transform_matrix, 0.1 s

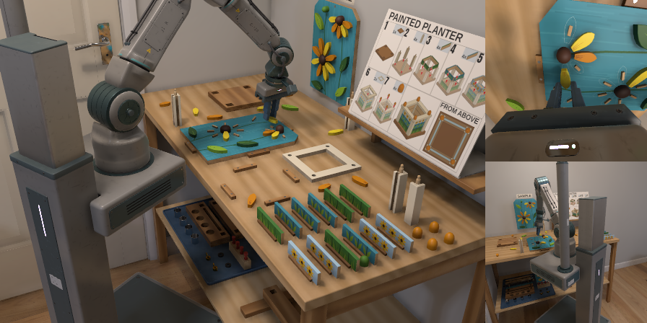R 552 -153 55, 7 19 -98, -94 33 -1, 18. Base. Camera -777 -992 739, 72 51 -48, 58 -82 -1
matrix: -0.319 -0.945 0.073 0.552 -0.926 0.327 0.189 -0.153 -0.202 -0.007 -0.979 0.055; gripper: 0.018
base: 0.000 0.000 0.000

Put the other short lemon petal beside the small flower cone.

matrix: -0.319 -0.945 0.074 0.551 -0.925 0.327 0.194 -0.153 -0.207 -0.007 -0.978 0.051; gripper: 0.000
